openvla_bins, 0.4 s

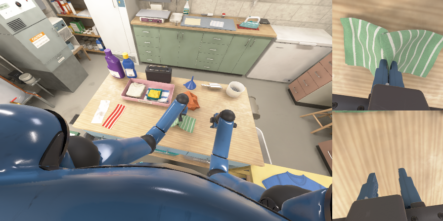R 345 99 819, 5 30 95, 22 -93 29, 39. L 98 41 848, 1 47 88, 96 23 -13, 6. Base. Camera 851, 0 -53 -85

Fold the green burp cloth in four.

128 128 128 128 128 128 105 126 115 108 138 134 132 12 128 128 128
